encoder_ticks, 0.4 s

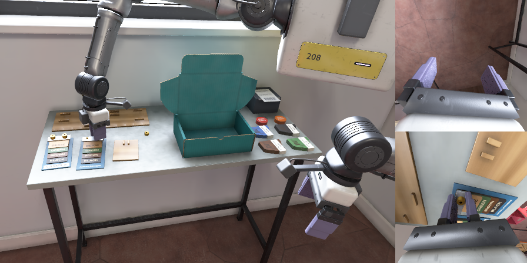R joints 18 100 -79 94 102 -30 -153, 195 -672 839, 0 0 -100, 62 78 0, 20. L joints 54 13 -68 103 -122 99 -7, 443 -36 963, 2 -16 -99, -100 -9 0, 94. Torso joints 400. Base. Camera 900 -199 1395, -82 -16 -54, -25 97 8
2257,3182,1151,3116,3205,1706,309,20,2663,2201,1276,3225,664,3173,1969,94,400,0,0,2048

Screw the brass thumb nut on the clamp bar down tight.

2258,3182,1150,3117,3204,1706,260,0,2664,2201,1276,3225,664,3173,1969,94,400,0,0,2048
